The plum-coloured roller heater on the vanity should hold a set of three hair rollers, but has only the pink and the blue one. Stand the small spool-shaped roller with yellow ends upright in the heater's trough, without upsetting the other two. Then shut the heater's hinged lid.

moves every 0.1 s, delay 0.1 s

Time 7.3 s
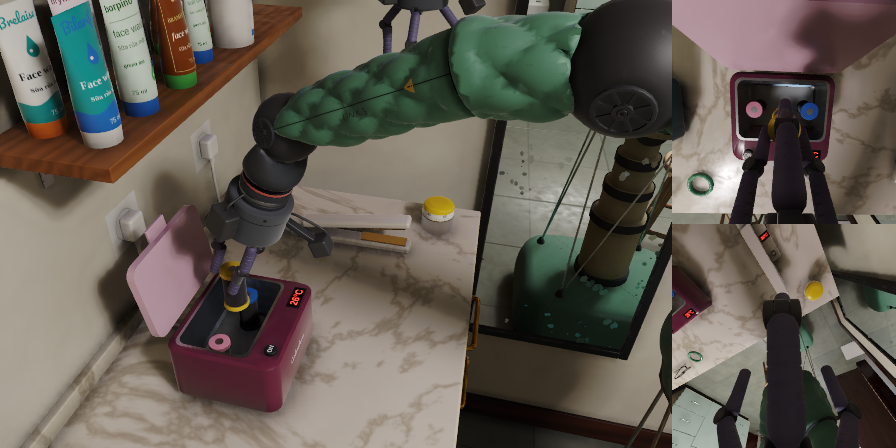C535 R532579470500600500525500597102e616497451 L466626400464593509476481595035e557536350

hold
hold
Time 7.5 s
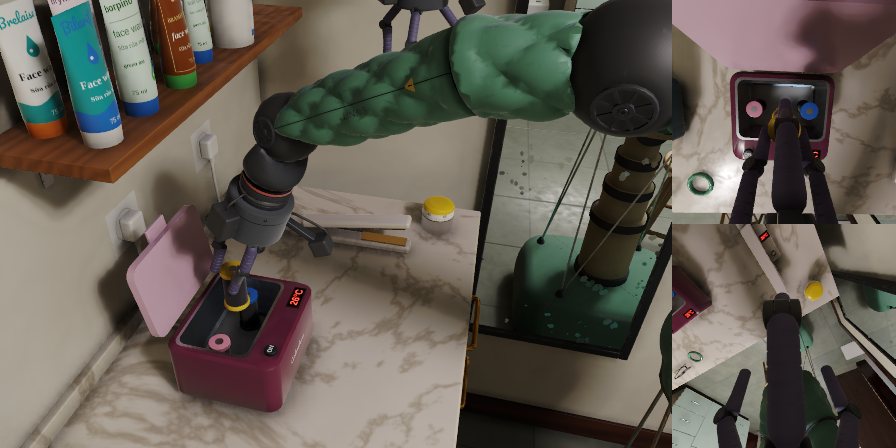C535 R532579470500600500525500597102e616497451 L466626399464593509476481595035e557536349

L502498499
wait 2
L500507498
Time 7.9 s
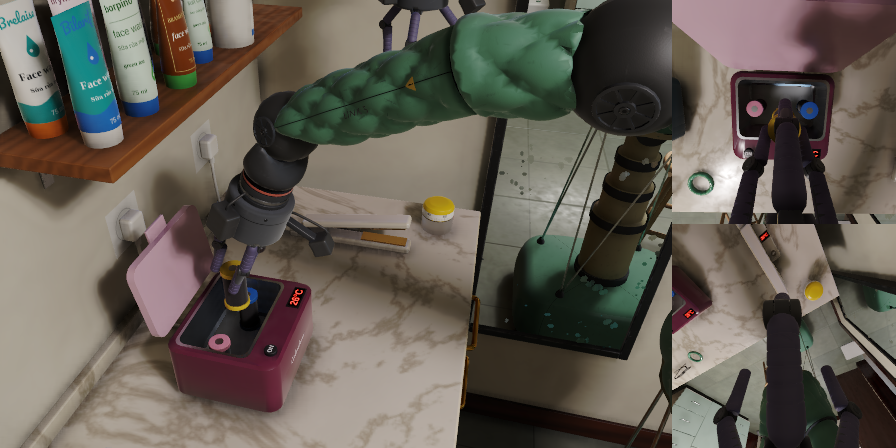C535 R532579470500600500525500597102e616497451 L466626399464593509476481595035e557536349

L499517497
L499531497
